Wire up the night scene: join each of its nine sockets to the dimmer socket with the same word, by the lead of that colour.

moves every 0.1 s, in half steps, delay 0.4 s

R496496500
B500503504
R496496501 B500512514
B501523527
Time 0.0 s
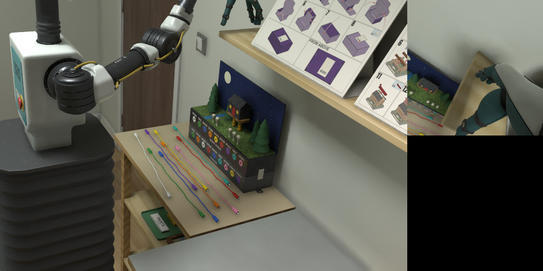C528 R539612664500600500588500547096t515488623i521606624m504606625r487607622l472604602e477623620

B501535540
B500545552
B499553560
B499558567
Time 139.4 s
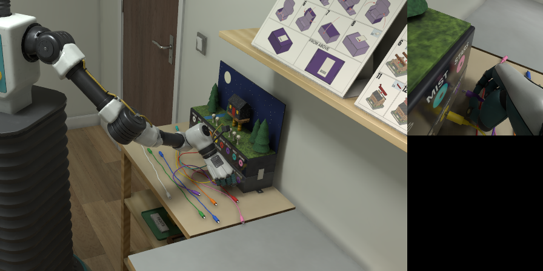C528 R546760643535592520549500413000t519535606i518556608m506545562r490543556l478542551e453689613

hold
R501494502
R501492502i501493496
Rt501507497i502492495
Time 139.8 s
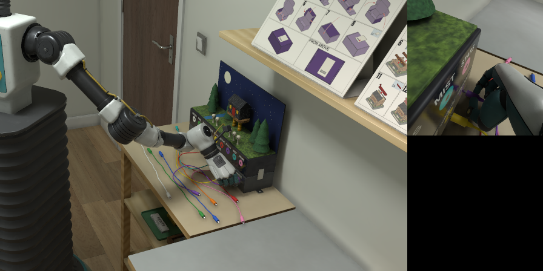C528 R548760644535591521551500414000t519535606i518556608m506545562r490543556l478542551e453689615

R501494504t501508496i502491494
Rt501509496i502490494
Rt501510495i502489493
Rt502511495i503488493
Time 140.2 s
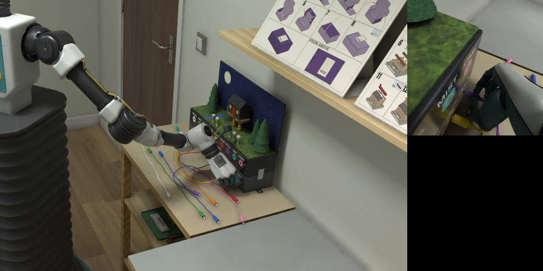C528 R548759644535591521551500414000t519535606i518556608m506545562r490543556l478542551e453690615

hold
hold
R502496506t502518489i504482487m500500501r500500501l501499501
R503496507500502500500t504527480i507475478
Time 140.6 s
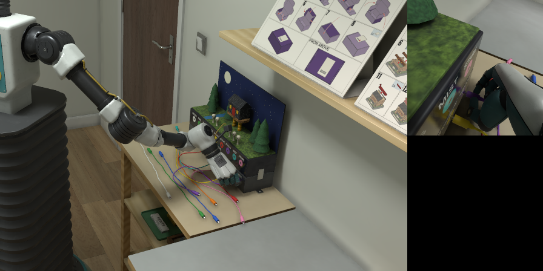C528 R549759644535591520551500414000t518535606i519556608m506545562r490543556l478542551e453690616

R504496511t504528479i507474476
R507494512t505529479i507473476r500500499
R509492513l500501499
R512492515m500500499
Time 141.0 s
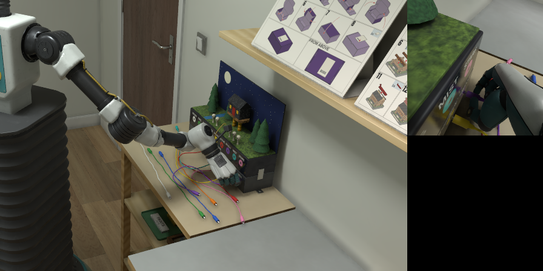C528 R549759644535591520551500414000t518535606i519556608m506545563r490543556l478542551e453690616

R512490515i507472475
R511490513
hold
hold
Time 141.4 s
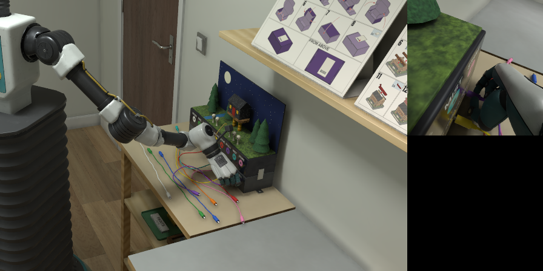C528 R549760645535592520549500413000t518537606i518557608m506545563r490543556l478542551e453691618

hold
R508492510
hold
R509490512
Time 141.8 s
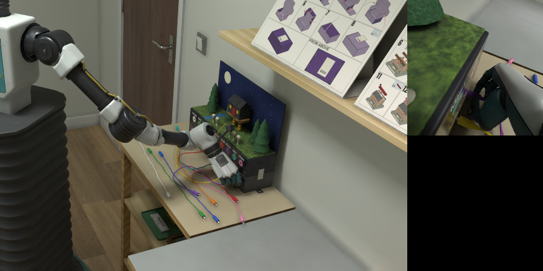C528 R550760645535592520549500413000t517537606i518557608m506545562r490543556l478542551e453691620

R509488513
hold
R510488515
R506490510t505527478i507472476
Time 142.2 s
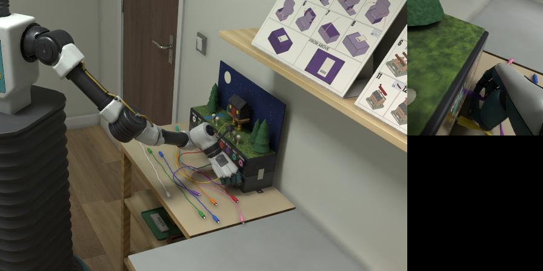C528 R550760645535592520549500413000t517537606i518557608m506545562r490543556l478542551e453691620

R498494505
R494496500500500500500t503517489i504482488
Rt500501499i500498499
Rt500498500i500502500
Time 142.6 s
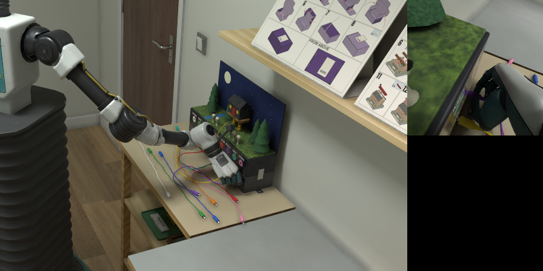C528 R550760646534592520549500413000t517537606i518557608m506545562r490543556l478542551e453691621

Rt500496500i500504500
R496498501t500493500i500506499m500499502r500499502l500499501
Ri499505499m500499506r500498504l500498504
Rt500497500i499503499m500500507r500499503l501497504
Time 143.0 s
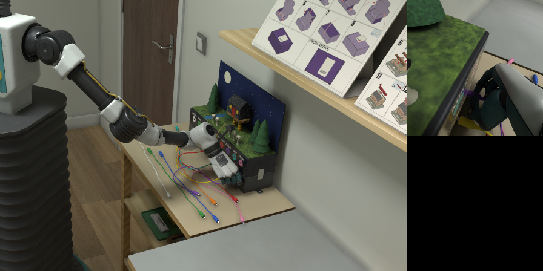C528 R550760646535592520549500413000t517537606i518557609m506545562r490543556l478542551e453691619

Ri499500500m500500506r500499506l501499505
R492486501t500499501i500499500m500500506l500500503
R482466498r500499505l500500503
R460450507t501497501i500501500r500500502
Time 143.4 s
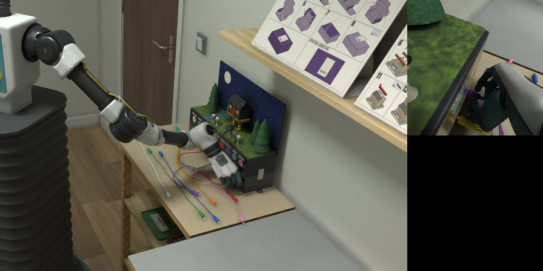C528 R550760646535592520549500413008t517531606i518564608m506544565r490542558l478541552e453691619

R428446526t500498500m500500501r500500502l500500502
R402454546m500500501
R389472562l501500501
R387488574500494500500
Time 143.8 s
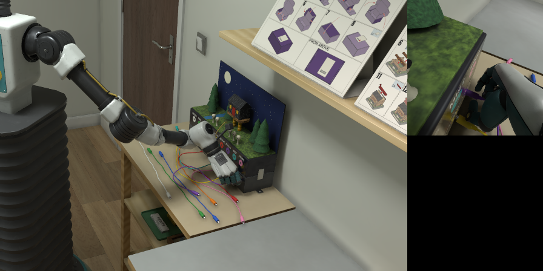C528 R549757646535592520549500413009t517530606i518564608m506544573r490540564l478540557e454689616

R390500577500478500500
R401500571502460499500
R412500560503444501500
R425498550503436501500
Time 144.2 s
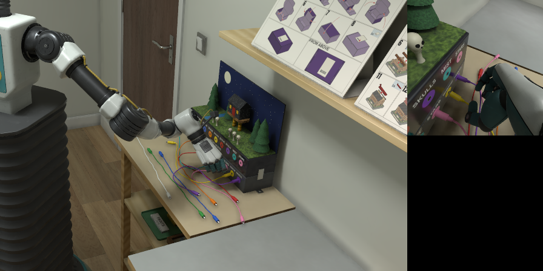C528 R532749653535592520549500413011t517528606i518565608m506544574r490540566l478540559e455682605

R434500547503432501500
R438500545502430499500
R440498545502430499500
R442498544502432499500
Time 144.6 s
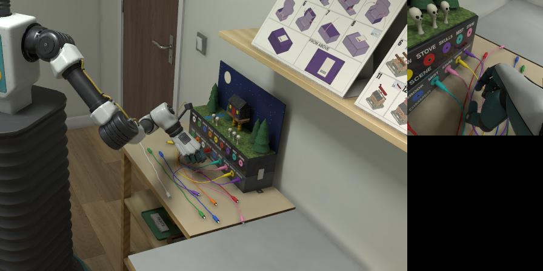C528 R513749667530591528568500427011t517528606i518565608m506544574r490540566l479539559e447688601

R441500546503432501500
R439504547503430501500
R438508550504430500500
R440518549504434499500
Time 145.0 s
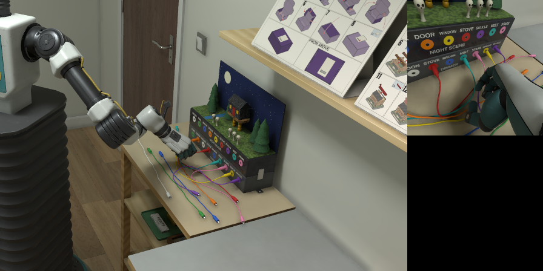C528 R500750676514591539594500465011t517528606i518565608m506544574r490540566l479539559e447681593

R450526547502446499500
R458532542502458499500
R474532532502476499500
R485526521500490500500
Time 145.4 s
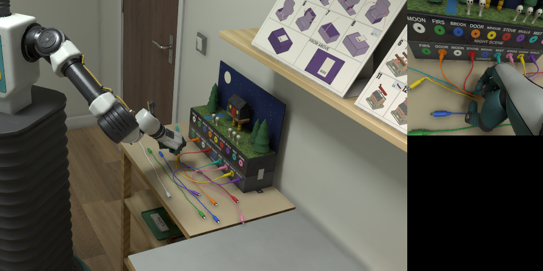C528 R487751686494590543599501512011t517528606i518565608m506544574r490540566l479539559e449675590

hold
hold
R498498501500500500500
R498498501
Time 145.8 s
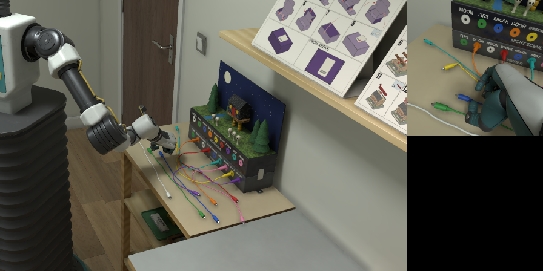C528 R479757693483590540592500540011t517528606i518565608m506544574r490540566l479539559e439688592

hold
hold
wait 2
R501500502
hold
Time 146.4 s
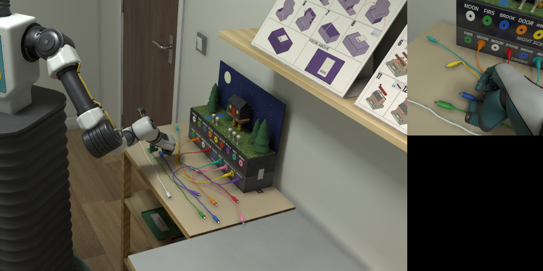C528 R478759694482590540591500541011t517528606i518565608m506544574r490540566l479539559e437691593

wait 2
R501508513
R504520522
R502530523
R502534516
R499528509
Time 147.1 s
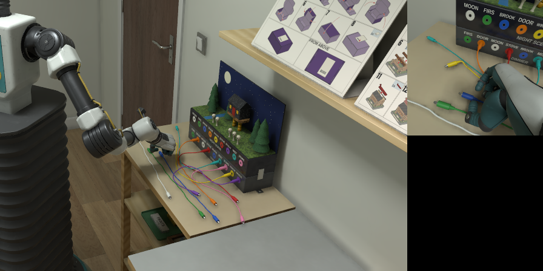C528 R478759694482590540591500541011t517528606i518565608m506544574r490540566l479539559e437691593

R500520504
hold
hold
Rt500505500i500495500
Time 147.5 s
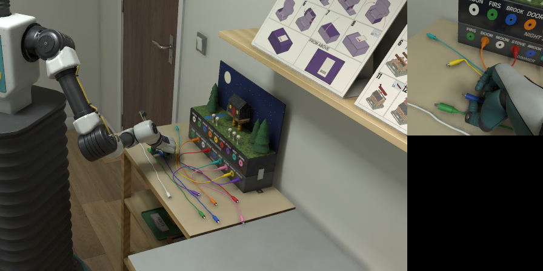C528 R479764698482590540591500541011t517528606i518565608m506544574r490540566l479539559e432699598

hold
Ri501495500
Ri501495500
Rt500502500i501495500
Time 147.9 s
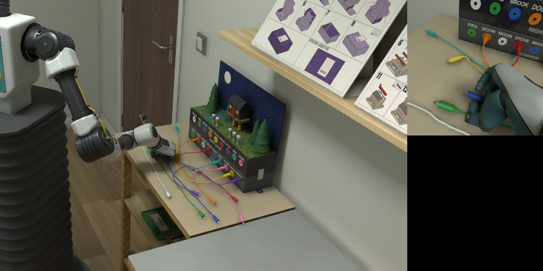C528 R479767698482590540591500541011t517528606i518565608m506544574r490540566l479539559e430701600

Rt500502500i500495500
Rt500499500i500499500
Rt500504498i501495497m500500499r500500499l500500499
Rt501509496i502491495m500500497r500500497l500500497
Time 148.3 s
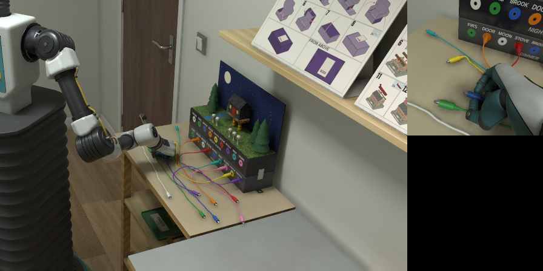C528 R479767698482590540591500541003t518533606i518559608m506544574r490540566l479539559e430701600

Rt501512494i502489493
Rt501508497i501492496m500500497r500500497l501500497
Rt500505498i500495498m500500497r500500497
Rm500500497r500500497l500500498
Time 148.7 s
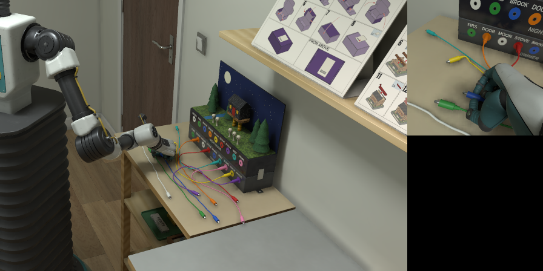C528 R479767698482590540591500541002t518533606i519556608m506544574r490540566l479539559e430701600

Rm500500497r500500497l500500498
Rt500506497i501493497m500500497r500500497l500500498
Rt501508497i502492496m500500497l500501498
R498488501t501509496i502490495m500500497r499501498l500501498
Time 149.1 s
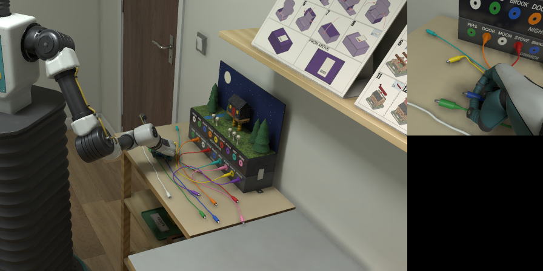C528 R479767698482590540591500541000t518535606i519556607m506544570r490540562l479540556e430701600

R496470501i502491495m500500497
R484448513t500506498i500494497m500501498r500501498l500501499
R460434528r500501499l500501499
R452432536500512500500m500501499
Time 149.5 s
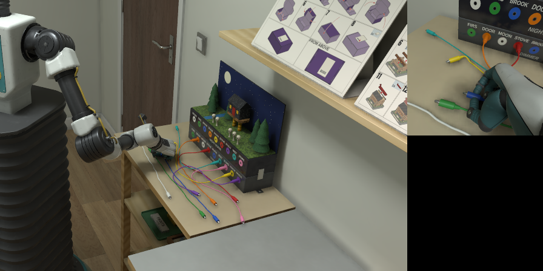C528 R479767698482590540591500541000t518535606i519556608m506544566r491540558l479540553e430701600

R462438530498532501500r500502499
R498454511498550501500t501507496i501493496
R536476488498562501500t502508496i502492496
R563492474498564501500t502510495i502491495
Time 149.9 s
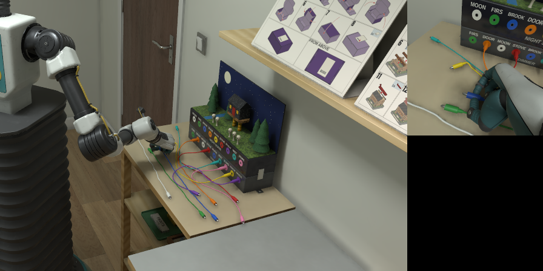C528 R476759700482590540591500541001t517534606i519555608m506545563r490541557l478541551e432698598

R569498469496566501500t501511495i502490494
R568498470496564501500t501512494i501489493
R562498472496564500500i502488493
R563498474497566499500
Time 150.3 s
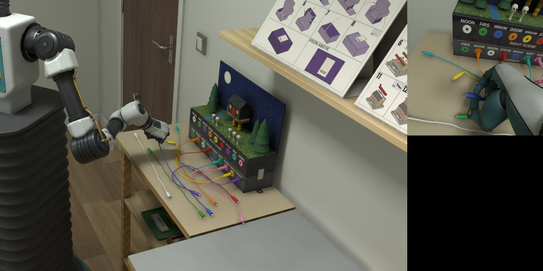C528 R475750702494590543599501513001t517534606i519555608m506545562r490543556l478542551e426704602

R563498474497566499500t503513493
R566498472496566501500
R569498469496564501500
R576502470496564501500
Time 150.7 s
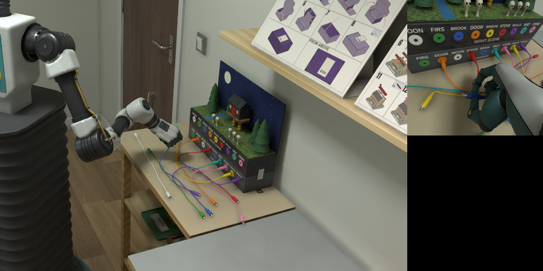C528 R489750696511591540595502469001t516534607i522555608m506545562r490543556l478542551e428707610

R585510471496562500500t502511495i502490494
R582520479497548499500t502512494i502489493
R571532490498528501500
R549536498
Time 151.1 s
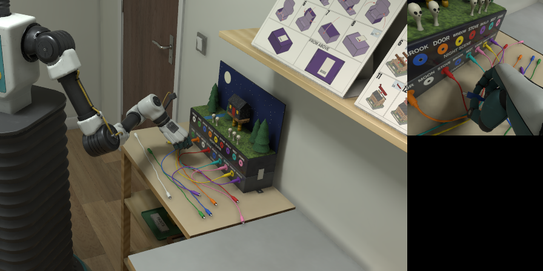C528 R503750689527592530572501431000t517535606i519555608m506545562r490543556l478542551e432708622

R529530504
R513518506499498498500
R504506505t503511494i498490494
Rt503507496i497493496
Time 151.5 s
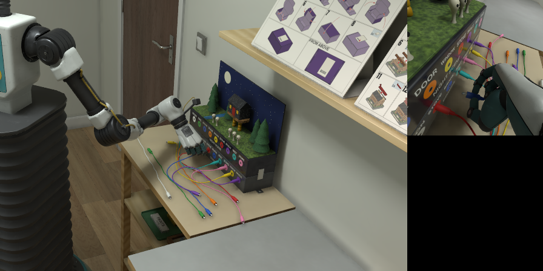C528 R519755684534592518546500411000t517534607i522555608m506545562r490543556l478542551e438706637

Rt503506497i498495497
hold
Ri500495497
hold
